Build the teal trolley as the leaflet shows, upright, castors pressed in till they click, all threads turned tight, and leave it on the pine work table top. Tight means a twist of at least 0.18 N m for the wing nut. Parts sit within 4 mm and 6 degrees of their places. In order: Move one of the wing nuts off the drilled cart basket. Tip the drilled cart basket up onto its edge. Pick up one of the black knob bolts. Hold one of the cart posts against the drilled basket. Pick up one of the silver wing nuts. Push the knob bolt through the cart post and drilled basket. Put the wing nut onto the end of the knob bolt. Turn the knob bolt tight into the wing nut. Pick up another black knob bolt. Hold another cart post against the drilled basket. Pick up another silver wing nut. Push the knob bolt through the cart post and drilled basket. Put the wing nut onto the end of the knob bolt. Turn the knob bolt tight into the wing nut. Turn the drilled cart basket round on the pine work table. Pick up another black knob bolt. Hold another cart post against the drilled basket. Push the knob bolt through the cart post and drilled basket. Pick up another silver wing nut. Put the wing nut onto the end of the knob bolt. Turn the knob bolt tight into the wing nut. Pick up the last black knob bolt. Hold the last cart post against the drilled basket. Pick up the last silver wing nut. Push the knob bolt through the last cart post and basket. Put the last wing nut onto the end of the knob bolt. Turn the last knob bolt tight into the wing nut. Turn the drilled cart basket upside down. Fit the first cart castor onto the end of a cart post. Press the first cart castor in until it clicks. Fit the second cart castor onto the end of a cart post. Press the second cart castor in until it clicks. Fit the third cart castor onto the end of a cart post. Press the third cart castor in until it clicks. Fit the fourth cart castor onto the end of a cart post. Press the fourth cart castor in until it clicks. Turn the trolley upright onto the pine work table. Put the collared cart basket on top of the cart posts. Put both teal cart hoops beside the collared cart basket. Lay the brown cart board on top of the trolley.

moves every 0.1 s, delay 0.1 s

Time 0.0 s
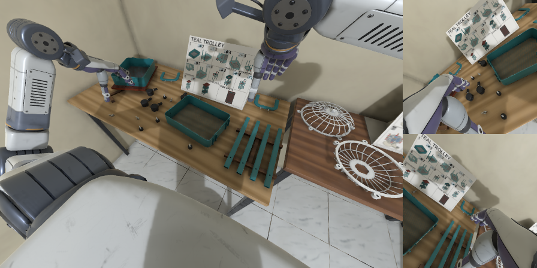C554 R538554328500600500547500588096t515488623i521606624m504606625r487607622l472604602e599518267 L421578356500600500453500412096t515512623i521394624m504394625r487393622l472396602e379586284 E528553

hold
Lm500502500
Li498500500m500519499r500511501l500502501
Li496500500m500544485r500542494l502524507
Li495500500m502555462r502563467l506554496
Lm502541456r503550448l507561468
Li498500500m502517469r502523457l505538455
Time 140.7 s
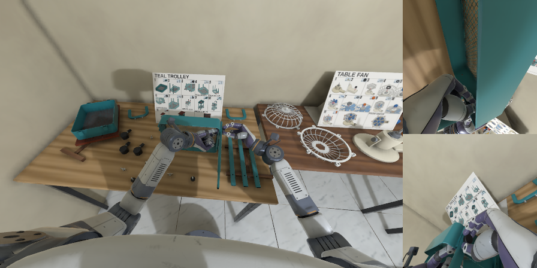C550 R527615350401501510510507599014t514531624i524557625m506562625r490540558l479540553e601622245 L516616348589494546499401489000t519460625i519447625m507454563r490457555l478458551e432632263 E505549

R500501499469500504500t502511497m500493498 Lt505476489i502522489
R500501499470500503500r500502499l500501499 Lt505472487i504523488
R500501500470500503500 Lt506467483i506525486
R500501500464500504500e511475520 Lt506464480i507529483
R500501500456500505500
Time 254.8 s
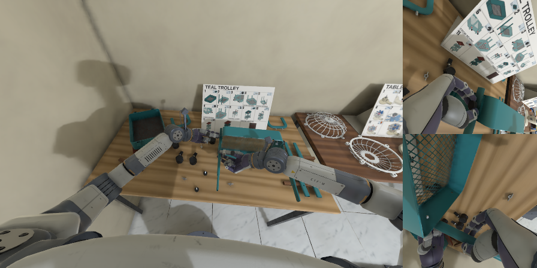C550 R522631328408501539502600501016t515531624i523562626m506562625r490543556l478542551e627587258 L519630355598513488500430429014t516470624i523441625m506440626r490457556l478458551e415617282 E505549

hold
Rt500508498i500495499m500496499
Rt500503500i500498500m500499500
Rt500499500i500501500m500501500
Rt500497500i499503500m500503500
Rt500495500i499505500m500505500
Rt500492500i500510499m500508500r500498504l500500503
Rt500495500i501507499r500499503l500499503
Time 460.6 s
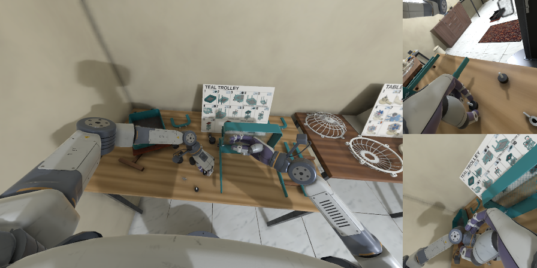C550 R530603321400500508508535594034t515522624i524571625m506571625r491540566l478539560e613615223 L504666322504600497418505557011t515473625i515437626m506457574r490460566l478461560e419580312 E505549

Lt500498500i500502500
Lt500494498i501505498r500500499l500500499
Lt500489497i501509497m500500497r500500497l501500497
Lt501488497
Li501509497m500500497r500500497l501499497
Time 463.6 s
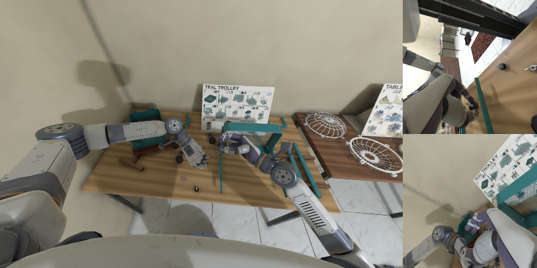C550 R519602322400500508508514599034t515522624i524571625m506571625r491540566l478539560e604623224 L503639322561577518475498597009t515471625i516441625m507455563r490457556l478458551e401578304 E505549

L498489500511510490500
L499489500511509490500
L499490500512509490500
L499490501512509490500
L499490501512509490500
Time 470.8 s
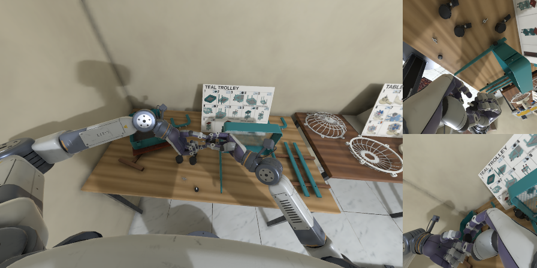C550 R507601323400503507507514599014t515532625i524561625m506562625r490542556l478542551e592629229 L502602323600500492501400509021t515478624i516428625m506457573r490460562l478460557e382577288 E505549

L480500502i499501500m500500501r500500502
L478500501r500500502l501500501
Ri499496499 L480500501r500500502
L486500501
L492500501
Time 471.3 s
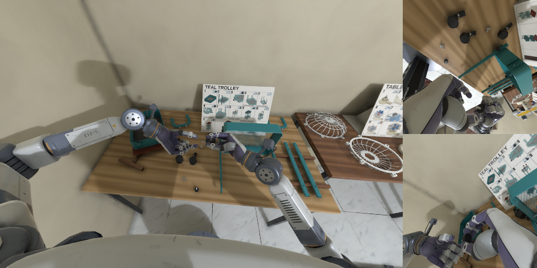C550 R507601323400503507507514599014t515532625i524561625m506562625r490543556l478542551e592629229 L491602324600500492501400509021t515478624i515428625m506457574r490460566l479461559e376575281 E505549

hold
hold
hold
B500497500
B500489500
B500478500
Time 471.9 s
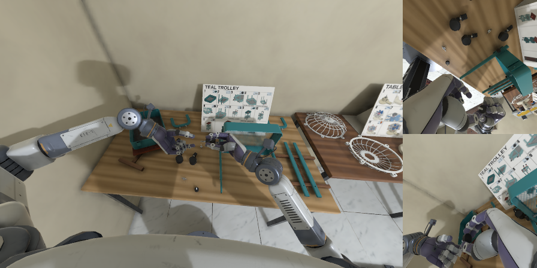C550 R507601323400503507507514599015t515532625i524561625m506562625r490543556l478542551e592629229 L490602324600500492501400509021t515478624i515428625m506457574r490460566l479461559e376575281 E505549

B500466500
B500456500
B500448500
B500442500
B500439500
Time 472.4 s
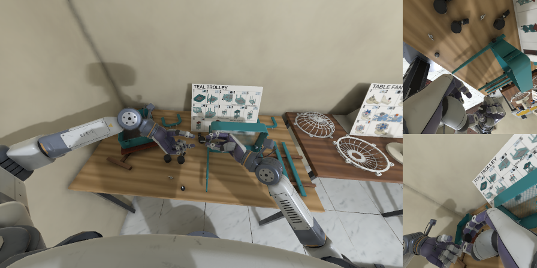C550 R507601323400503507507514599015t515532625i524561625m506562625r490543556l478542551e592630229 L490602324600500492501400509021t515478624i515428625m506457574r490460566l479461559e376575281 E505549

B500436500
B500437499
B500438499
B500443500
B500450500
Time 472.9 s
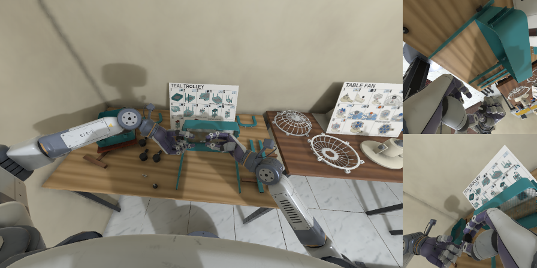C550 R507601323400502507507514599015t515532625i524561625m506562625r490543556l478542551e592629229 L490602324600500492501400509021t515478624i515428625m506457574r490460566l479461559e375575281 E505549

B500459500
B500470500
B500481500
B500492500
hold
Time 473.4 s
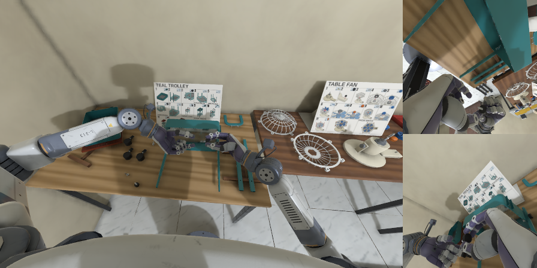C550 R506601323400502507507514599015t515532625i524561625m506562625r490543556l478542551e591629229 L490602324600500492501400509021t515478624i515428625m506457574r490460566l479461559e375575281 E505549

hold
hold
Rt500508498
hold
hold
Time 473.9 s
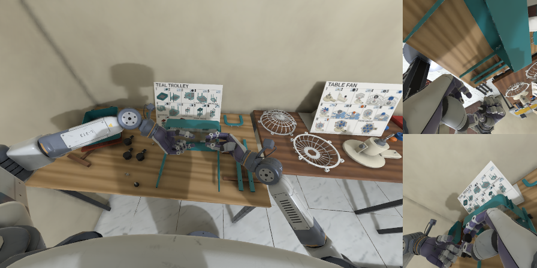C550 R507601323400502507507514599015t515532625i524561625m506562625r490543556l478542551e592629229 L490602324600500492501400509021t515478624i515428625m506457574r490460566l479461559e376575281 E505549

hold
hold
R500504500e500504500 L500504500e500504500
R500512500e500512500 L500512500e500512500
R500521500e500519499 L500521500e500519500
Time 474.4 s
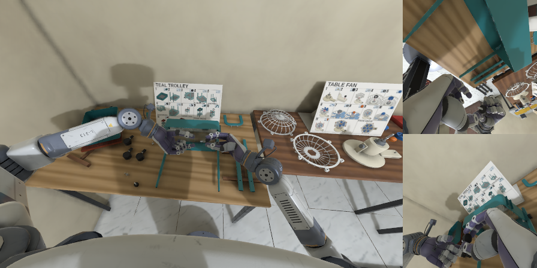C550 R507602323400503507507514599015t515532625i524561625m506562625r490543556l478542551e592630229 L490602324600500492501400509021t515478624i515428625m506457574r490460566l479461559e376575281 E505549

R500525500e501521499 L500525500e500523500
R500525500e501520499 L500524500e500523500
R500523500e500520500 L500522500e500522500
R500516500e499521502 L500516500e500519501
R500507500e498515502 L500508500e500512501
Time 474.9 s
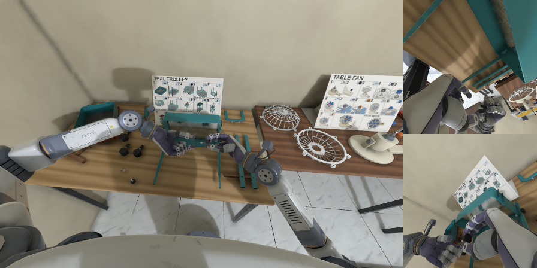C550 R507603323400503507507514599015t515532625i524561625m506562625r490543556l478542551e592631229 L490604324600500492501400509021t515478624i515428625m506457574r490460566l479461559e376577281 E505549

hold
hold
hold
hold
hold
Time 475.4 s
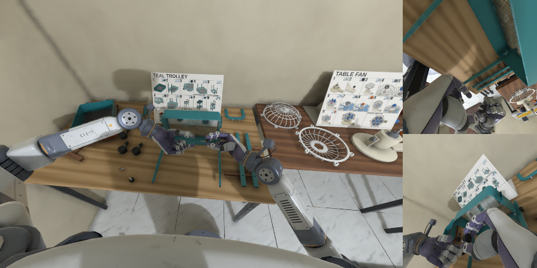C550 R507601323400502507507514599015t515532625i524561625m506562625r490543556l478542551e592630229 L490602324600500492501400509021t515478624i515428625m506457574r490460566l479461559e376575281 E505549

Lt500503501i501496502m500500504
L500500500t500513502i502488502m499497519
Lt500524501i505475501m498476542
Lt500528498i505473498m499453545
Lt500522497i506480497m500449529
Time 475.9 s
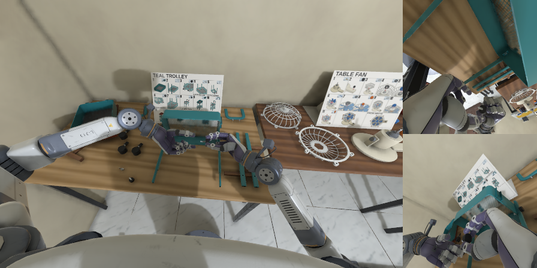C550 R507602323400503507507514599015t515532625i524561625m506562625r490543556l478542551e592630229 L490602324600500492501400509054t515496626i518408628m505446607r490460566l479461559e376575281 E505549

Li505491497m502461509
Lm502479501
hold
hold
hold
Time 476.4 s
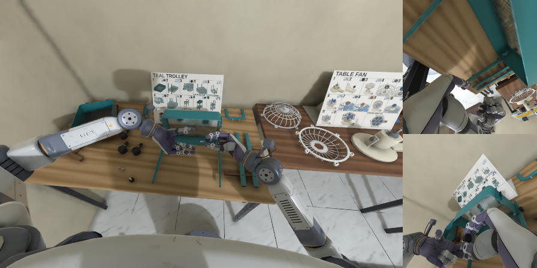C550 R507601323400503507507514599015t515532625i524561625m506562625r490543556l478542551e592630229 L490602324600500492501400509096t515512623i524398626m506395626r490460566l479461559e376575281 E505549

R506499499498500500500 L502501500498498500500t500492502i500502500m500504500
R513498499496501499500 L504502500496496501500t500483502i500509500m500511500
R524496498493502498500 L508503500493493501500t500485501
R535493497490502498500 L512504500491490502500t500490499i500505498m500511499
R544492496488502498500 L514505500489488502500t500491500i500507499m500511500
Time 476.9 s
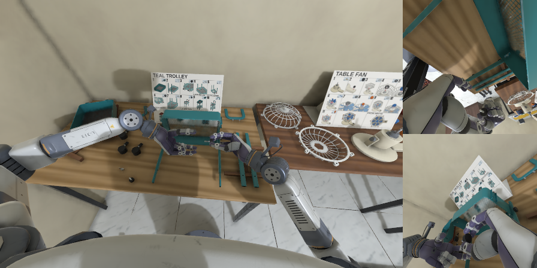C550 R515600322400505509510522597015t515532625i524561625m506562625r490543556l478542551e599626227 L492603325600501500501401517076t515497625i524408626m506405626r490460566l479461559e377575282 E505549

R549491496488502499500t500509497i499495498m500495498 L515506500487487502500t500487500i500510500m500511500
R551491496490502499500t500510497i499494498 L515506500487487502500t500487500i500512500m500512500
R552491496492502499500t501512496m500494497 L515506500487487502500t500490500i500511500m500512500
R552491496494501500500m500494498e528472482 L515505500487487502500t500493500i500511500m500512500
R552490496496500501500e520478481 L516505500487487502500t500498500i500502500m500502500
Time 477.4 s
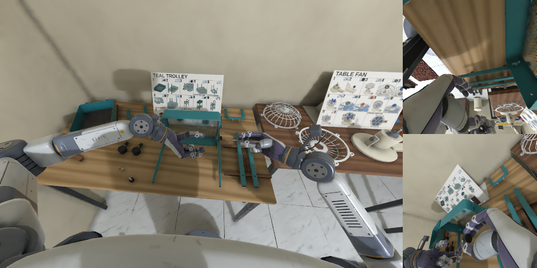C550 R539596320401509511514538591014t515532624i524561625m506561625r490543556l478542551e615613222 L499607326598507521498407537046t515482624i524421625m506421626r490460566l479461559e380576287 E505549

R552491496498500502500t501511497e511485481 L515506501486487503500t500499500i500504500m500504500
R552491496500500502500e503492483 L515505501486487502500t500498499m500503499
R552492496502499502500 L516505501487487502500t501493499i500506499m500506499r500500498l500500498
R551492496504498503500 L516505500487487502500t500498500i500501500m500501500r499500500l500501500
R548493497505498504500 L515505501487487503500t500501500r500500501l500500501
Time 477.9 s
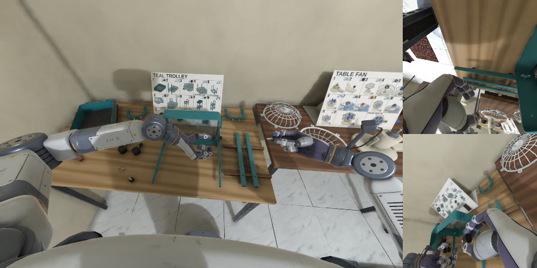C550 R568591318401507511513541590014t515532624i524561625m506561625r490543556l478542551e621606212 L508610327589518541490419558033t515477624i524429625m506430625r490460565l479461559e388577294 E505549

R542494498505498504500 L515505501487487503500l500500501
R530496499504498503500 L516505501487486502500t500502500m500499500
R518498499503499502500 L516505501487486502500
R509499500 L516505501486487502500e520502513
L516505501486487502500
